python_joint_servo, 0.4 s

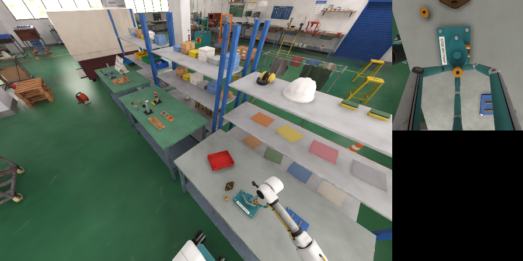R joints 66 27 -74 105 70 -100 110, 545 -37 967, 0 0 -100, 81 -58 0, 29, tips 0 -21 198, 18 10 199, -19 10 199. Torso joints 460. Base. Camera 37 51 1988, 50 50 -71, 71 -71 0
arm.servo_j([1.153, 0.463, -1.292, 1.838, 1.224, -1.742, 1.914])
arm.gripper.move(0.029)
arm.move_thumb(0.000, -0.021, 0.198)
arm.move_index(0.018, 0.010, 0.199)
arm.move_middle(-0.019, 0.010, 0.199)
torso.move(0.460)
base.move(0.000, 0.000, 0.000)

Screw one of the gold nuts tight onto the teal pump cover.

arm.servo_j([1.245, 0.486, -1.403, 1.842, 1.291, -1.659, 0.825])
arm.gripper.move(0.035)
arm.move_thumb(0.000, -0.023, 0.199)
arm.move_index(0.021, 0.011, 0.200)
arm.move_middle(-0.021, 0.012, 0.200)
